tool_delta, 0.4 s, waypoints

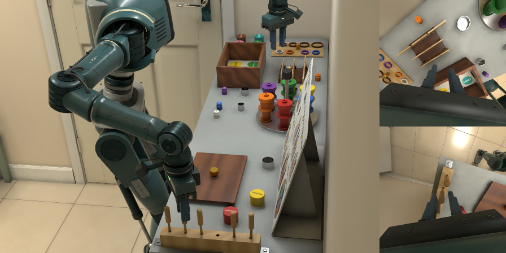R -85 901 1104, 0 100 0, -28 0 96, 27. L 250 867 1967, 0 100 0, -84 0 -55, 29. Base. Camera 1009, -4 52 86, 100 8 0

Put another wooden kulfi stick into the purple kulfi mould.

R500500500500500500473 B500500500
